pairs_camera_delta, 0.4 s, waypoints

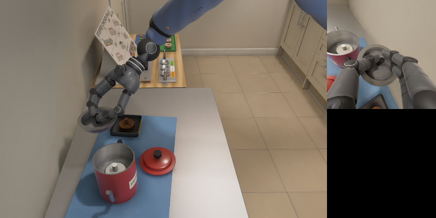R -207 13 844, -60 79 -12, -78 -54 31, 5, tips 0 -16 176, 15 8 177, -15 15 179. Camera 730, 0 -79 -61

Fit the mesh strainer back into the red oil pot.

position x=+16 y=-17 z=-55 rotation rx=-0.1 ry=+3.0 rz=+2.3 grip=-5 thumb thumb_x=+0 thumb_y=+3 thumb_z=-1 index index_x=+0 index_y=+0 index_z=+0 middle middle_x=+0 middle_y=-5 middle_z=-2
